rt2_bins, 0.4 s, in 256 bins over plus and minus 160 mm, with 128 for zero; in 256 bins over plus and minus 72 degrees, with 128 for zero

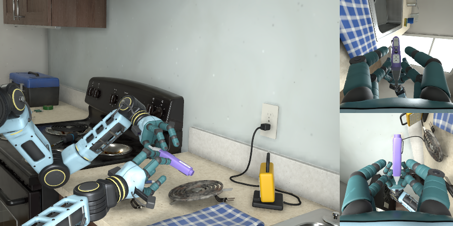R 512 193 174, 50 86 11, -23 26 -94, 37, tips 19 -27 131, 19 26 131, -19 26 131, -19 -26 131. L 520 277 194, 63 -70 -35, 23 -26 94, 30, tips 19 23 131, 19 -23 131, -19 -17 134, -19 17 134. Camera 688 -821 514, -15 97 -19, 99 16 4

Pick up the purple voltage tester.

0 137 141 129 132 127 133 171 128 128 128 128 128 128 128 128 128 128 128 128 128 128 128 128 128 128 187 128 128 128 128 128 128 128 128 128 128 128 128
